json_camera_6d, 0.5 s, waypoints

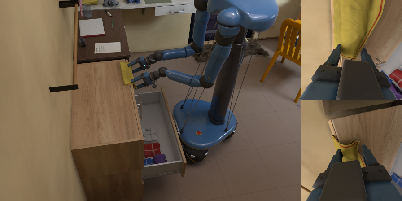R -149 -247 2156, -91 39 16, 38 60 70, 64. L -116 -117 2024, -91 38 15, 37 61 70, 64. Base. Camera 2124, 1 -71 -71
{"right": {"position": [-0.149, -0.247, 2.156], "rotation": [-0.177, -0.699, 0.693, 0.379, 0.601, 0.704], "gripper": 0.064}, "left": {"position": [-0.116, -0.117, 2.024], "rotation": [-0.178, -0.695, 0.696, 0.373, 0.607, 0.702], "gripper": 0.064}, "base": [0.000, 0.000, 0.000]}

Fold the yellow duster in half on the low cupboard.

{"right": {"position": [-0.166, -0.252, 2.148], "rotation": [-0.179, -0.698, 0.693, 0.652, 0.444, 0.615], "gripper": 0.064}, "left": {"position": [-0.133, -0.121, 2.016], "rotation": [-0.177, -0.696, 0.696, 0.652, 0.447, 0.613], "gripper": 0.064}, "base": [0.000, 0.000, 0.000]}
